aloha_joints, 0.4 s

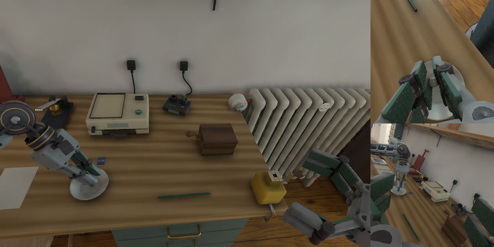R joints 20 31 -12 108 -66 75 -64, 512 -82 301, -4 100 -7, 100 4 8, 112. L joints -37 30 33 134 -108 89 -56, 341 357 75, 27 -48 -84, -87 -50 0, 13. Torso joints 335. Camera 219 -31 603, 61 41 -67, 61 -78 8
[-0.639, 0.529, 0.584, 2.346, -1.879, 1.546, -0.970, 0.12, 0.343, 0.536, -0.207, 1.892, -1.144, 1.305, -1.119, 1.00, 0.335]

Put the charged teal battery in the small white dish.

[-0.644, 0.523, 0.567, 2.332, -1.895, 1.526, -0.986, 0.00, 0.344, 0.536, -0.207, 1.892, -1.143, 1.305, -1.118, 1.00, 0.335]
